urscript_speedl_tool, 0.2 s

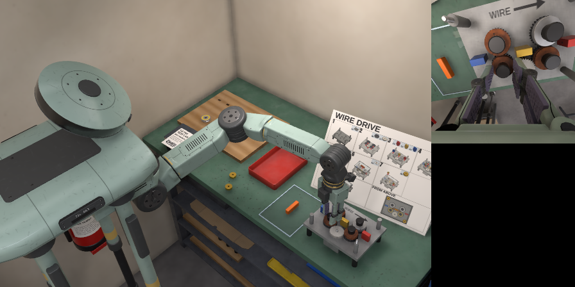R 244 1224 998, 0 100 0, 52 0 -86, 33. Camera 1335, -7 66 75, 99 10 0

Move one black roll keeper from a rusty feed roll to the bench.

speedl(in_tool([0.000, 0.000, 0.000, 0.00, 0.00, 0.00]), a=5)
rq_move(226)
